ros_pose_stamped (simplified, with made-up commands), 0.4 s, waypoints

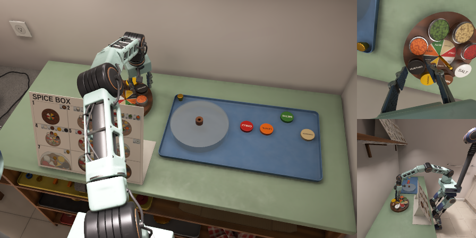R 724 196 68, 16 11 -98, -60 80 -1, 60. Base. Camera -153 -221 1043, 59 18 -79, 22 -97 -6
pose: {position: {x: 0.7241, y: 0.1959, z: 0.0676}, orientation: {x: -0.315, y: 0.944, z: 0.025, w: 0.094}}
gripper: {position: 0.0599}
base: {forward: 0.0000, left: 0.0000, turn_left: 0.000}

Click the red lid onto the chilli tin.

pose: {position: {x: 0.7240, y: 0.1958, z: 0.0778}, orientation: {x: -0.315, y: 0.944, z: 0.024, w: 0.094}}
base: {forward: 0.0000, left: 0.0001, turn_left: 0.000}
